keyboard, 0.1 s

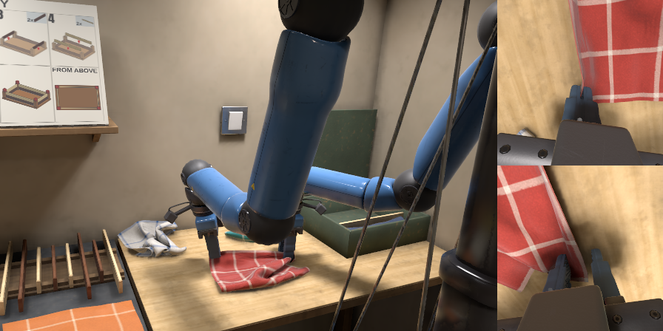R 134 536 1071, 0 100 -2, -28 2 96, 29. L -61 510 999, 21 97 11, 6 10 -99, 2. Base. Camera 549, 1 26 97, 100 -5 0

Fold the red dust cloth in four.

R> d1 s1 x5 L> z3
